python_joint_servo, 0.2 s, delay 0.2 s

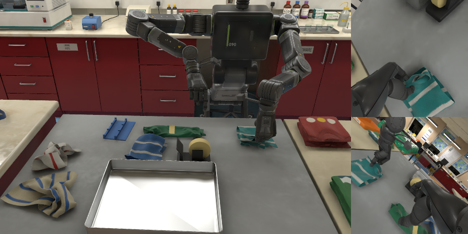R joints 112 60 -125 126 36 -47 77, 474 -206 927, 19 5 -98, 95 25 20, 54, tips 15 -1 124, 15 94 126, 6 44 74, -10 40 66, -22 39 60. L joints 70 0 -57 46 49 -93 33, 561 22 834, -55 4 -83, -83 6 55, 0, tips 15 -38 123, 16 -54 125, 7 -45 63, -10 -42 56, -22 -42 51. Torso joints 277. Base. Camera 1579 -262 1520, -86 -4 -51, -5 100 0
right.servo_j([1.955, 1.056, -2.174, 2.205, 0.626, -0.813, 1.351])
right.gripper.move(0.054)
right.move_thumb(0.015, -0.001, 0.124)
right.move_index(0.015, 0.094, 0.126)
right.move_middle(0.006, 0.044, 0.074)
right.move_ring(-0.010, 0.040, 0.066)
right.move_little(-0.022, 0.039, 0.060)
left.servo_j([1.224, 0.003, -0.988, 0.812, 0.848, -1.620, 0.575])
left.gripper.move(0.000)
left.move_thumb(0.015, -0.038, 0.123)
left.move_index(0.016, -0.054, 0.125)
left.move_middle(0.007, -0.045, 0.063)
left.move_ring(-0.010, -0.042, 0.056)
left.move_little(-0.022, -0.042, 0.051)
torso.move(0.277)
base.move(0.000, 0.000, 0.000)

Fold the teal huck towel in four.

right.move_little(-0.021, 0.039, 0.060)
left.servo_j([1.206, 0.052, -0.980, 0.956, 0.842, -1.663, 0.634])
left.move_thumb(0.016, -0.050, 0.119)
left.move_index(0.018, -0.042, 0.120)
left.move_little(-0.021, -0.041, 0.051)
